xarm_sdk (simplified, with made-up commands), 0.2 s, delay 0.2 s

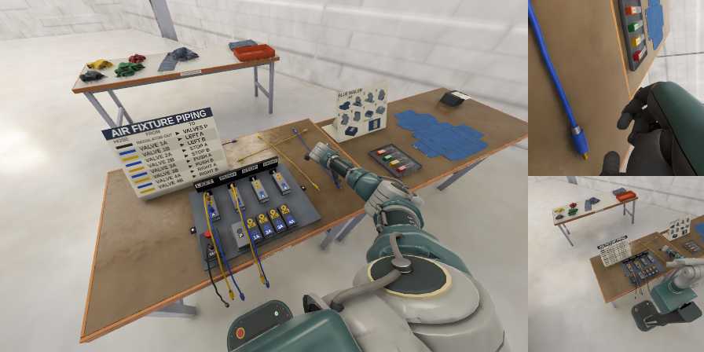R 447 -576 906, -56 -18 -81, 30 -95 0, 15, tips 17 26 106, 17 68 108, 6 43 74, -10 40 66, -22 39 59. Base. Head -23 50. Camera 124 -36 1563, 59 -24 -77, -39 -92 0
arm.set_servo_cartesian([447.2, -575.6, 906.1, 179.9, 36.0, 17.2])
arm.set_gripper_position(132)
arm.move_thumb(17.2, 25.9, 106.2)
arm.move_index(17.1, 68.4, 107.7)
arm.move_middle(6.5, 43.3, 73.7)
arm.move_ring(-9.9, 39.7, 65.6)
arm.move_little(-21.6, 39.2, 59.0)
base.move(0.0, 0.0, 0.0)
head.move(-22.8, 50.4)

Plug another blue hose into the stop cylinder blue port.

arm.set_servo_cartesian([447.2, -576.1, 891.9, 178.7, 42.4, 17.6])
arm.set_gripper_position(135)
arm.move_thumb(18.0, 25.9, 106.2)
arm.move_index(17.1, 68.3, 107.7)
arm.move_middle(6.5, 43.3, 73.8)
arm.move_little(-21.4, 39.3, 59.1)
head.move(-22.7, 50.3)
